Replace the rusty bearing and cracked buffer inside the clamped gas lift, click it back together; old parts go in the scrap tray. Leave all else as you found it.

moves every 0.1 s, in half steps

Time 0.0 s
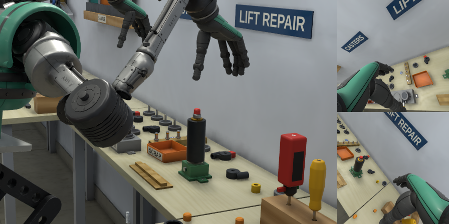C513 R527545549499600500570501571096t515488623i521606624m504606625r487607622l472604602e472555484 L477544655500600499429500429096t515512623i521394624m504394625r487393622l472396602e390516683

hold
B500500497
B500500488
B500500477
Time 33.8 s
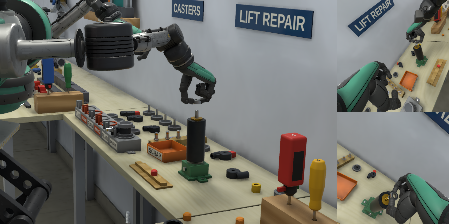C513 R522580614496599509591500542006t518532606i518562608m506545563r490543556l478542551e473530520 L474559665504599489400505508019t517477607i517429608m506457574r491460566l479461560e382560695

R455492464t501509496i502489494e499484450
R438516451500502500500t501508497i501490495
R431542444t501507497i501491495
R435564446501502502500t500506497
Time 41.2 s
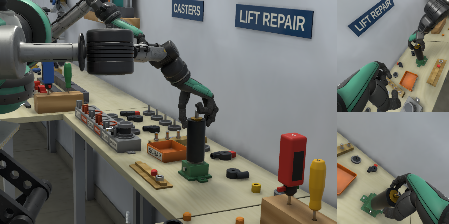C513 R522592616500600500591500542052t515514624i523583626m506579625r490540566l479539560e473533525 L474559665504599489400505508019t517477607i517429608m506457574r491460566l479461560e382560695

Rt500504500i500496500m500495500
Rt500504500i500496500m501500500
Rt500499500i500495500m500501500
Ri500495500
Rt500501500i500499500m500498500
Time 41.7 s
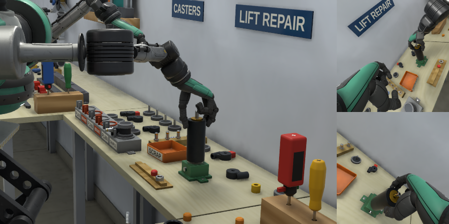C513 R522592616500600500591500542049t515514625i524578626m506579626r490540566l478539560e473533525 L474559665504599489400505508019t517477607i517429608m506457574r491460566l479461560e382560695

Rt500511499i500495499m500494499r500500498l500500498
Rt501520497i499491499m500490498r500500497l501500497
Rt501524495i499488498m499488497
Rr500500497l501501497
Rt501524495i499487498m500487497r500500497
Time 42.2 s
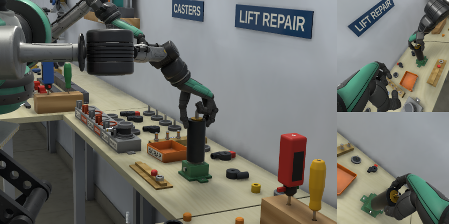C513 R522592616500600500591500542044t515518624i524577626m506577625r490540563l479539557e473533525 L474559665504599489400505508019t517477607i517429608m506457574r491460566l479461560e382560695

Rr500500497l501500498
Rr500500497l500500498
hold
R499492498r500501497l500500498
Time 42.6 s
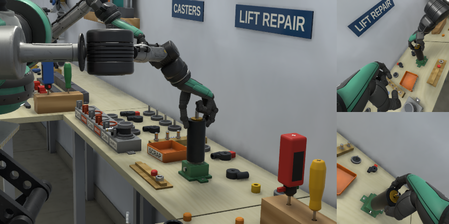C513 R522592616500600500591500542044t515517625i524576626m507577626r490540560l479540554e473533525 L474559665504599489400505508019t517477607i517429608m506457574r491460566l479461560e382560695

R499482498e500484500
R500464500t502524494r500501498l500501498
R500446500
R500430500
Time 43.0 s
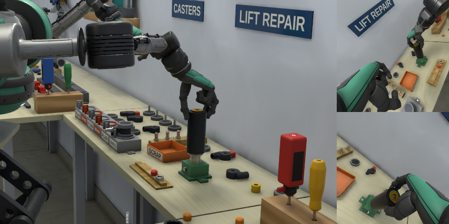C513 R522584615500600500591500542044t515517624i524576626m507577626r490541557l478541552e472530524 L474559665504599489400505508019t517477607i517429608m506457574r491460566l479461560e382560695

R500414500m499487496r499501499l500501499
R500408500
R499408498e495458506
R498414501500502500500r500502499e492460506
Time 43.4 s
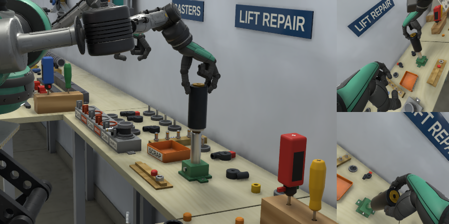C513 R522565615500600500591500542044t515517624i524576626m506577626r490542557l478541551e472522524 L474559665504599489400505508019t517477607i517429608m506457574r491460566l479461560e382560695

R498420501e493464510
R499434496e494474502
R502446486e495476493
R504460475500502500500
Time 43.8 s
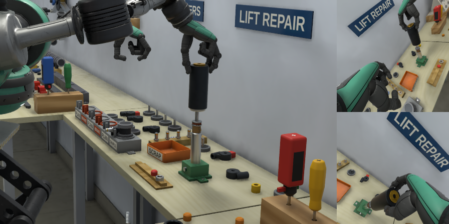C513 R522553614500600500591500542044t515517624i524576626m506577626r490543556l478541551e470516524 L474560665504599489400505508019t517477607i517429608m506457574r491460566l479461560e382560695

R506470464500504500500
R508480455500504500500
R511488446500504500500
R513494435500506500500
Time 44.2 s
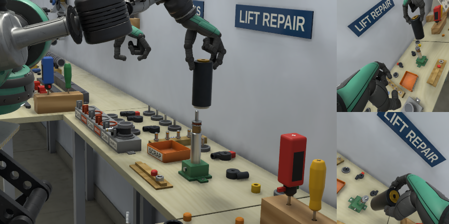C513 R524550603500600500592499539044t515517624i524576626m506577626r490543556l478541551e470515517 L474559665504599489400505508019t517477607i517429608m506457574r491460566l479461560e382560695

R513498425500508500500e497498441
R514498416498508501500e493498434 L504500492502498499500
R516496408498508501500e489502429 L514504482502494499500
R518496404500508500500e485504427 L533514467501490502500
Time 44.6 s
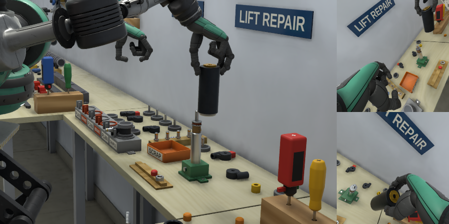C513 R528550585500600500594500533044t515517624i524576626m506577626r490543556l478541551e469515502 L477560663504599489400505506019t517477607i517429608m506457574r491460566l479461560e383559695

R520494403500508500500 L550518450500484500500
R520496403500508500500 L561524437500480500500
R518498404498508501500 L568528430500478500500
R518494404498508501500 L573526426500478497500
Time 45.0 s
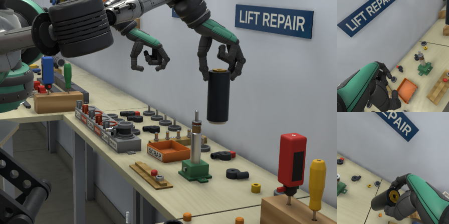C513 R532550564501600500596499527044t515517624i524576626m506577626r490543556l478541551e464517487 L490566649504599490400504491019t517477607i517429608m506457574r491460566l479461560e394543700

R518496404501508502500e471504442 L573528426500476497500
R517496407500508500500 L573528426500476497500
R516494412498508501500 L573526426499478498500e622396461
R513492422500508500500 L573524426499478498500e621414446
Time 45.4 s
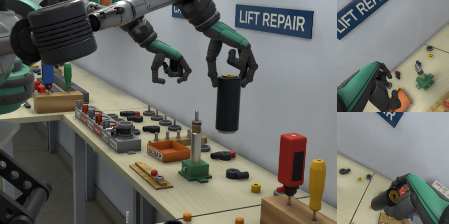C513 R535550544500600500598500522044t515517624i524576626m506577626r490543556l478541551e458519476 L506572634506599492403504475019t517477607i517429608m506457574r491460566l479461560e417520697

R512496430500506500500 L572528425499478498500
R510496441500504500500 L568528427500478497500
R508494453500504500500 L565530432500480497500
R506496464497504500500 L551530447499484498500
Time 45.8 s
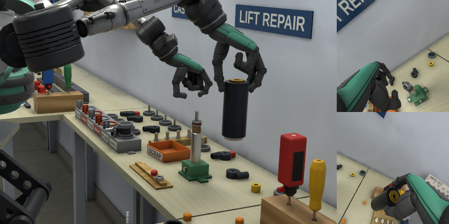C513 R537550532500600500598500518044t515517624i524576626m506577626r490543556l478541551e454521470 L520579619507600493408504461019t517477607i517429608m506457574r491460566l479461560e441508681

R504496475 L529528468499490498500
R501494484500502500500 L511520487
R498494494 L502508499499498498500
hold
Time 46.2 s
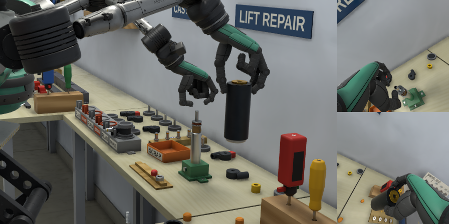C513 R538550529500600500599500517044t515517624i524576626m506577626r490543556l478541551e453521469 L522583616508599493410504457019t517477607i517429608m506457574r491460566l479461560e448508675

hold
hold
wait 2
R497494502
hold
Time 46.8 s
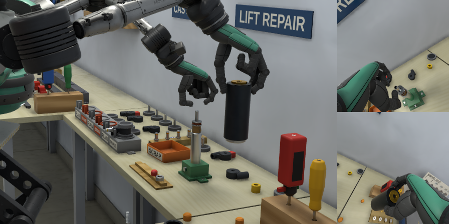C513 R538550529500600500599500517044t515517624i524576626m506577626r490543556l478541551e453521469 L522583616508599493410504457019t517477607i517429608m506457574r491460566l479461560e448508675

hold
hold
hold
hold
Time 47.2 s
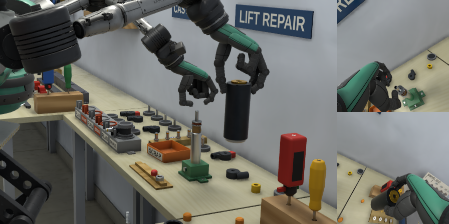C513 R538550529500600500599500517044t515517624i524576626m506577626r490543556l478541551e453521469 L522583616508599493410504457019t517477607i517429608m506457574r491460566l479461560e448508675

hold
L497510500
L497524500
Rt501523495i498487497m501487496 L496540501
